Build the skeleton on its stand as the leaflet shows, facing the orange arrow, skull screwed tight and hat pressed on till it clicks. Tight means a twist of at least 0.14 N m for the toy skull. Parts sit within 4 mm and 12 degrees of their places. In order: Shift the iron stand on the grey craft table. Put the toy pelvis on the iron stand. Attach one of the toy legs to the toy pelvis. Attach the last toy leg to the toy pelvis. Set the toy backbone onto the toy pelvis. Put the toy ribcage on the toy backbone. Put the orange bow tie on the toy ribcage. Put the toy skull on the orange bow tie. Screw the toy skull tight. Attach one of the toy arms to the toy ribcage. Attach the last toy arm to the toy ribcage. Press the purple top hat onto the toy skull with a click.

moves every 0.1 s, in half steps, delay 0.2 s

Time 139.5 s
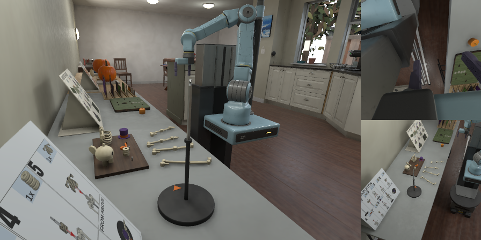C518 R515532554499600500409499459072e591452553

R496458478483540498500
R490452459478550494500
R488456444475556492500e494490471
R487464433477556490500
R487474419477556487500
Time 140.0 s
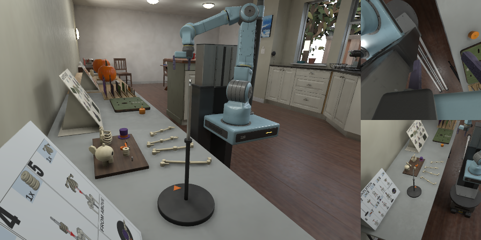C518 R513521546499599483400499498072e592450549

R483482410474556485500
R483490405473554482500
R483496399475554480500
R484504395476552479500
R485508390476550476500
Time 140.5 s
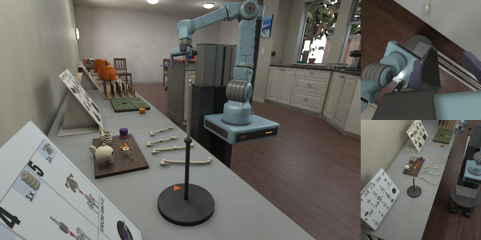C518 R509517524499593463411516542072e589448542

R486512392476546473500
R486516389476546473500
R486520389479542473500
R489522392479540473500
R489524392479538473500
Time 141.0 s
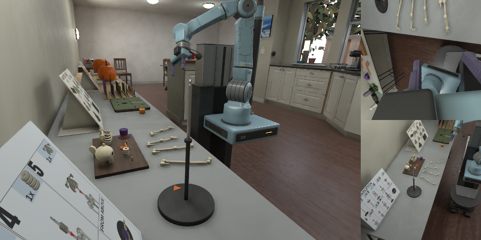C518 R505520491499582442448549570072e580447528

R491524393478536470460
R491526393480534469460
R492528391480532469460
R494530393480530469462
R494530396481530467500
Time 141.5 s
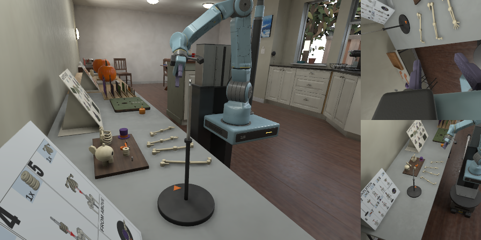C518 R502526464499570429486571570053e571447516

R497530395480528466500
R498530394478528464500
R498530394479526463500
R499528395481526461500
R501528394479524460500e474534429
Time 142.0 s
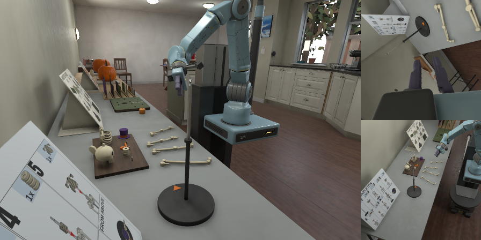C518 R500534435499555417529580553022e562452495

R502528395478522459500
R502528392478522456500
R506528393478520456500
R508526395477518453500
R508526395476516452500
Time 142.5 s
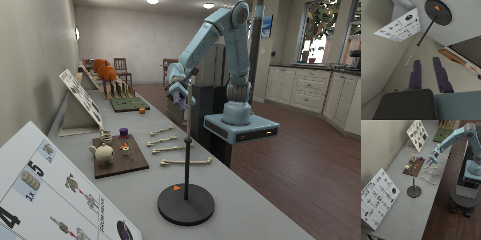C518 R501542405499538408569568527022e555462474

R510526392476514449500
R511524395476512449500
R511520395476510449500
R515520393476508449500
R514516411480504456500
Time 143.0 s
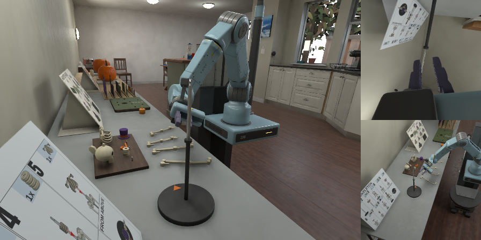C518 R503548377499517401595531504022e550477456

R512512433484502467500
R506504463490502481500
R503502487
hold
hold
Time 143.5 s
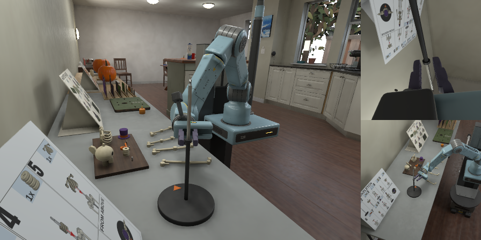C518 R505551359498504400600500498022e548490446

R499500480499500501500
R495500463499500504500
R499502462
R503498473
R505500483
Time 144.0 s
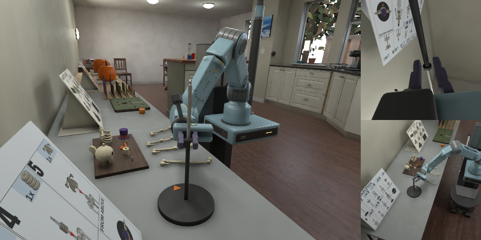C518 R504552354498503400600502498022e548492444

R506500490
hold
hold
hold
R500500500500500500478
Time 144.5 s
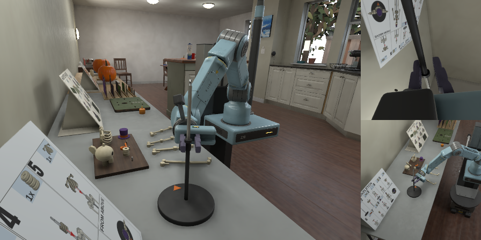C518 R506552350498503400600502498022e549494443

hold
hold
hold
hold
hold
R500496500
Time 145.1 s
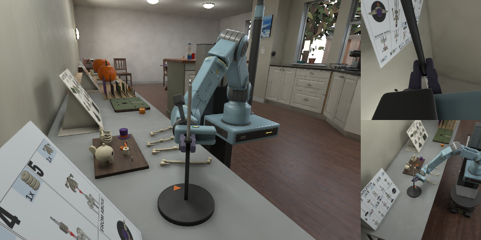C518 R506552350498503400600501498010e549494443

R500488500
R500478500
R500468500
R499462501
R501466501
R500476500
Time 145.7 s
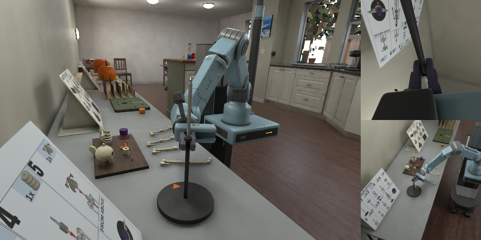C518 R506549350498504400600502498010e549492444

R501484501496500499500
hold
hold
hold
hold
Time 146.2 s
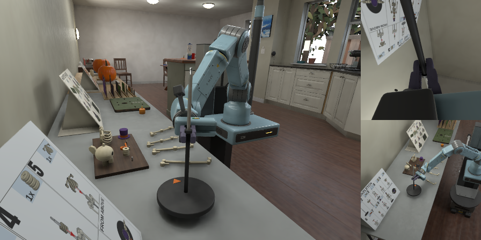C518 R506546350498503400600501498010e550490445

R500492500
R501490501
hold
R500492503
hold
hold
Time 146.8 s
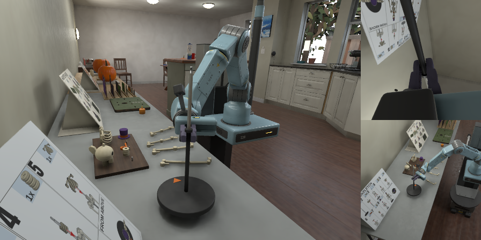C518 R506545350498503400600501498010e550490445

R503492505499494499500
R508490512499486499500
R510492519500478500500
R513492522499472501500
R513494522497470500500
R514494523497470500500
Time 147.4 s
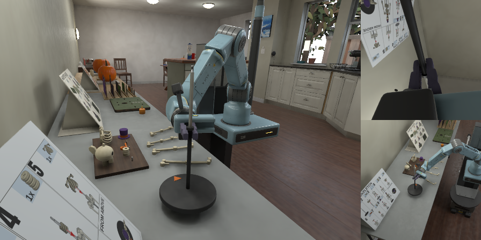C518 R507545353510504401599501510010e547489446

R514496523499470501500
R513494522499472501500
R510498519499478499500
R509502514499482499500
R506510508
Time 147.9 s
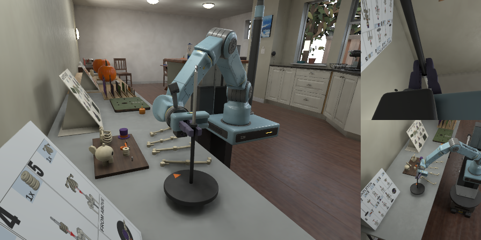C518 R511545359536504407593501536010e540492449

R502514504497496500500
R500514503
R499514501
R501512501
R501510501
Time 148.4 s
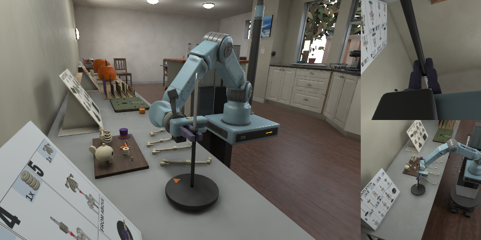C518 R511550360543503410590502543010e536496448

R501504501
hold
R500504503
hold
R500508503501500501510
R502508504501500501506
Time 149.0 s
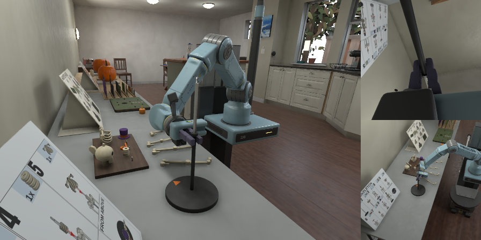C518 R511552360542503409591501542010e536497448

R502508504
hold
hold
R499508504
R495506509
R487504523
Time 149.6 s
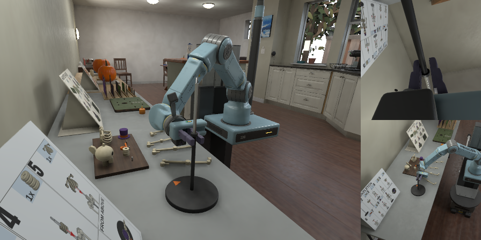C518 R511552360542503409591502542016e536497448

R481502537503500503500
R474506544511502518500
R470510546522502536500
R460514548528502546500
R448518550531500552500
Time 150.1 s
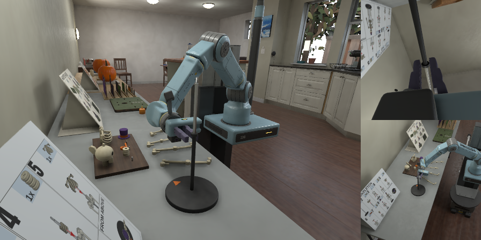C518 R507553367541509409591505542016e534494451

R438522552533498553500
R432522549534496552500
R421524550536494553500
R412526551537492552500
R405526550538490550500
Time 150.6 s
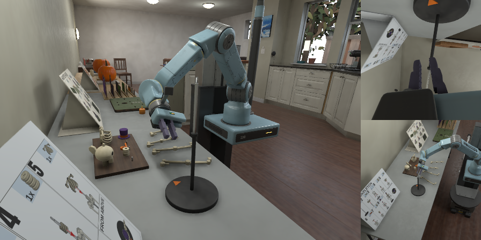C518 R493558381528551418581534548016e538486454

R404526548538490547500
R405524547540488549500
R412520542541486547500
R423518536544484544500
R430518531544484541500e505546464
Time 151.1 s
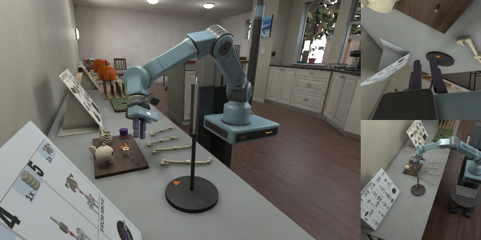C518 R467564395502583444555545570016e537491451

R439518526545484540500
R446522522548484540500
R454526518549484538500
R462532512547484534500
R475530507540488527500
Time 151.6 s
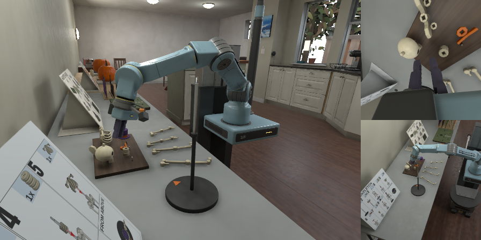C518 R449569404472594481527527592016e537503442

R483526504529492518500
R493514502516496509500
hold
hold
R500502500500500500500
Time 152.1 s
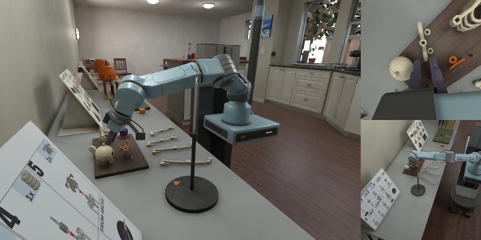C518 R442575406453588506514500599016e540516435

R500502500
hold
R501504499
hold
R500504500
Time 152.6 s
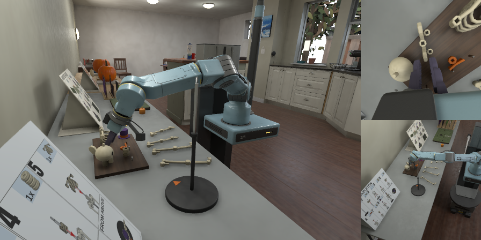C518 R442575406453588507514500599016e540516435

hold
R500500500
hold
R497508500
R496526502
R493534502
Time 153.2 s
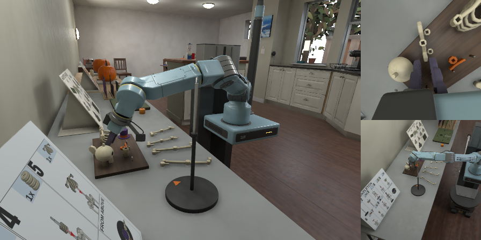C518 R442576406453588507514500599016e540517435

R495530503
R495520506
R498512506
R499506504
hold
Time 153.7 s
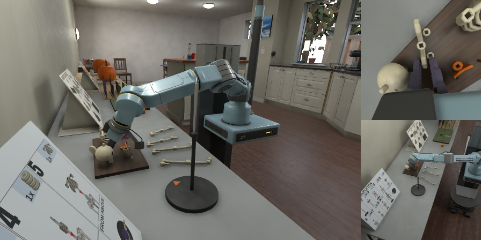C518 R441583407453588507514500599016e538520434

hold
R500500500500500500484
hold
hold
hold
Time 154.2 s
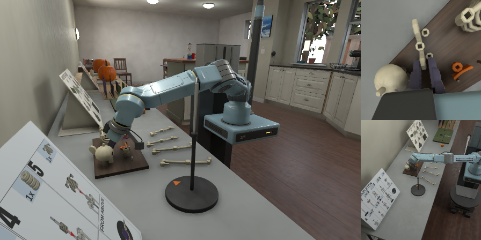C518 R441583407453588507514500599010e538521434

hold
hold
hold
R500492500
R500482500
R500468500
